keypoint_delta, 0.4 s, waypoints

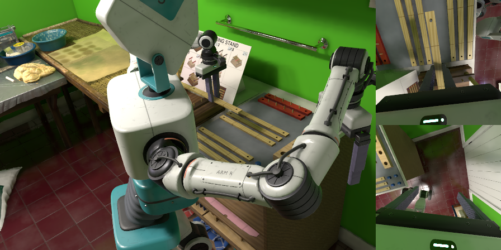R 283 604 670, 0 100 0, 24 0 -97, 128. L 11 776 1333, 0 100 0, -78 0 -63, 23. Base. Camera 923, -7 56 83, 99 13 0

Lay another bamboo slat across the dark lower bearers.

R500500500500500500500499500 L405501616518500515482500486
